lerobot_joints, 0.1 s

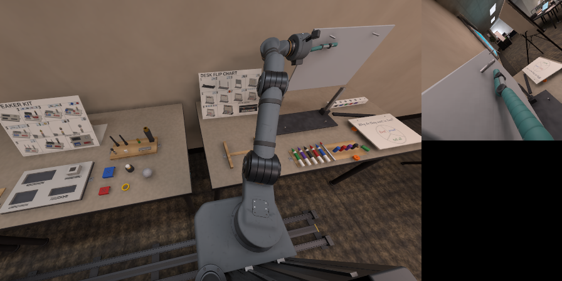R joints 19 1 49 44 -116 81 -110, 656 -516 481, 2 -100 2, -100 -2 0, 15. Torso joints 687. Base. Camera 14 155 734, 60 -11 -79, -17 -98 0
{"j1.pos": 19.3, "j2.pos": 1.5, "j3.pos": 48.7, "j4.pos": 43.8, "j5.pos": -115.6, "j6.pos": 80.9, "j7.pos": -109.7, "grip.pos": 11, "t1.pos": 687.4, "forward.pos": 0.0, "left.pos": 0.0, "turn_left.pos": 0.0}

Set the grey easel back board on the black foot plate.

{"j1.pos": 19.2, "j2.pos": 1.7, "j3.pos": 49.2, "j4.pos": 46.3, "j5.pos": -117.9, "j6.pos": 81.1, "j7.pos": -106.3, "grip.pos": 0, "t1.pos": 687.6, "forward.pos": 0.0, "left.pos": 0.0, "turn_left.pos": 0.0}
